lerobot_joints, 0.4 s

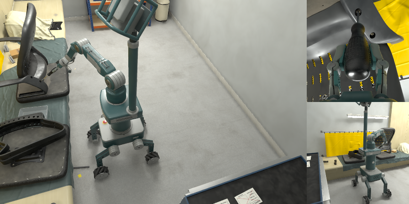R joints 63 71 68 81 46 -104, 462 -553 329, 80 -1 -59, 23 93 30, 31. Base. Camera 192 1013 1569, -28 -59 -75, -94 33 9
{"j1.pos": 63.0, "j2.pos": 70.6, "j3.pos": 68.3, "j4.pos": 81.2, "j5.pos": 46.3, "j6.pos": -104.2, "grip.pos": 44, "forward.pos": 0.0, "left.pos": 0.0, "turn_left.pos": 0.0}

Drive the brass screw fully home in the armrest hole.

{"j1.pos": 62.7, "j2.pos": 70.7, "j3.pos": 68.7, "j4.pos": 82.1, "j5.pos": 45.8, "j6.pos": -51.5, "grip.pos": 0, "forward.pos": 0.1, "left.pos": -0.1, "turn_left.pos": 0.0}
